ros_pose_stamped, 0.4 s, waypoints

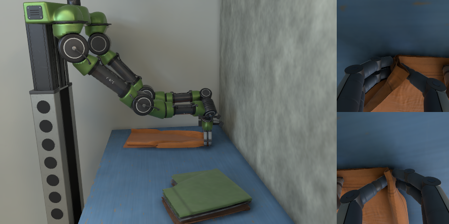R 653 93 816, 1 8 -100, -1 -100 -8, 5, tips 0 -13 142, 12 7 142, -12 10 143. L 655 212 817, 0 -8 -100, -2 -100 8, 6, tips 0 14 143, 12 -8 143, -12 -9 143. Base. Camera 528 -1546 1408, -5 97 -24, 100 4 -3
right_pose: {position: {x: 0.6532, y: 0.0931, z: 0.8165}, orientation: {x: -0.999, y: 0.006, z: -0.004, w: 0.040}}
right_gripper: {position: 0.0048}
right_thumb: {thumb_x: 0.0000, thumb_y: -0.0134, thumb_z: 0.1424}
right_index: {index_x: 0.0115, index_y: 0.0072, index_z: 0.1421}
right_middle: {middle_x: -0.0115, middle_y: 0.0098, middle_z: 0.1431}
left_pose: {position: {x: 0.6553, y: 0.2121, z: 0.8167}, orientation: {x: 0.999, y: -0.011, z: 0.000, w: 0.039}}
left_gripper: {position: 0.0056}
left_thumb: {thumb_x: 0.0000, thumb_y: 0.0143, thumb_z: 0.1425}
left_index: {index_x: 0.0115, index_y: -0.0080, index_z: 0.1427}
left_middle: {middle_x: -0.0115, middle_y: -0.0087, middle_z: 0.1428}
base: {forward: 0.0000, left: 0.0000, turn_left: 0.000}

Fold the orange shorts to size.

right_pose: {position: {x: 0.6530, y: 0.0937, z: 0.8123}, orientation: {x: -0.999, y: 0.007, z: -0.003, w: 0.035}}
right_gripper: {position: 0.0000}
right_thumb: {thumb_x: 0.0000, thumb_y: 0.0113, thumb_z: 0.1294}
right_index: {index_x: 0.0115, index_y: -0.0058, index_z: 0.1365}
right_middle: {middle_x: -0.0115, middle_y: -0.0060, middle_z: 0.1361}
left_pose: {position: {x: 0.6543, y: 0.2108, z: 0.8127}, orientation: {x: 0.999, y: -0.010, z: -0.001, w: 0.034}}
left_gripper: {position: 0.0003}
left_thumb: {thumb_x: 0.0000, thumb_y: -0.0117, thumb_z: 0.1294}
left_index: {index_x: 0.0115, index_y: 0.0065, index_z: 0.1367}
left_middle: {middle_x: -0.0115, middle_y: 0.0058, middle_z: 0.1364}
base: {forward: 0.0001, left: 0.0001, turn_left: 0.000}
